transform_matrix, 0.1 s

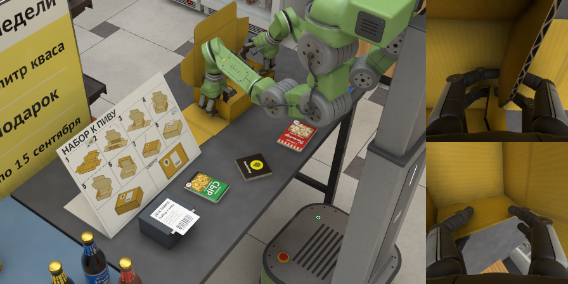R 512 -112 79, 50 0 -87, 87 -6 49, 60, tips 19 -48 147, 18 28 147, -18 48 147, -18 -48 147. L 507 115 -3, 2 -1 -100, 1 100 -1, 0, tips 19 11 127, 18 -2 127, -18 -14 128, -18 2 128. Base. Camera -438 1264 1298, 45 -55 -70, -77 -64 0
right matrix: 0.049 0.867 0.495 0.512 0.998 -0.057 0.001 -0.112 0.029 0.494 -0.869 0.079; gripper: 0.060; thumb: 0.019 -0.048 0.147; index: 0.018 0.028 0.147; middle: -0.018 0.048 0.147; ring: -0.018 -0.048 0.147
left matrix: -1.000 0.009 0.017 0.507 0.008 1.000 -0.005 0.115 -0.017 -0.005 -1.000 -0.003; gripper: 0.000; thumb: 0.019 0.011 0.127; index: 0.018 -0.002 0.127; middle: -0.018 -0.014 0.128; ring: -0.018 0.002 0.128
base: 0.000 0.000 0.000

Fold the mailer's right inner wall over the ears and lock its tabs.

right matrix: 0.006 0.876 0.482 0.514 1.000 -0.007 0.001 -0.106 0.005 0.482 -0.876 0.079; gripper: 0.076; thumb: 0.019 -0.049 0.147; index: 0.018 0.046 0.147; middle: -0.018 0.047 0.147
left matrix: -1.000 0.011 0.006 0.502 0.011 1.000 -0.005 0.114 -0.006 -0.005 -1.000 -0.019; thumb: 0.019 0.005 0.127; index: 0.018 0.005 0.125; middle: -0.018 -0.009 0.126; ring: -0.018 -0.005 0.124
